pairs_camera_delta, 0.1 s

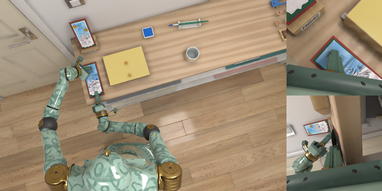R -284 -13 1479, -29 -93 23, 2 23 97, 0. L -330 -168 1502, 40 -25 88, 72 69 -13, 0. Base. Camera 1471, -1 -16 -99

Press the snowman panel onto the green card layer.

R: position x=+0 y=+0 z=+0 rotation rx=+0.0 ry=-0.1 rz=+0.1 grip=+1 | L: position x=+0 y=+0 z=+5 rotation rx=+0.1 ry=-0.2 rz=+0.0 | base forward=+0 left=+0 turn_left=+0.0
